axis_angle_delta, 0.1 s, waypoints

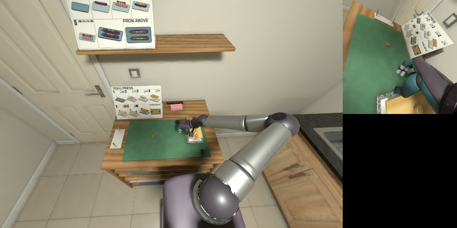R 499 35 127, 0 -1 -100, 57 82 -1, 35, tips 15 22 125, 24 72 126, 6 72 125, -10 40 66, -22 39 59. Base. Camera 19 148 934, 63 -3 -77, -5 -100 0

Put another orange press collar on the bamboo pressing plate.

position: 1.1 7.6 -1.8; rotation: 0.49 -0.87 -0.07 0.3; gripper: 3.6; thumb: 0.0 -0.1 0.0; index: 0.0 -0.1 0.0; middle: 0.0 0.0 0.0; ring: 0.0 0.0 -0.1; little: 0.0 0.0 0.0
base: 0.0 0.0 0.0
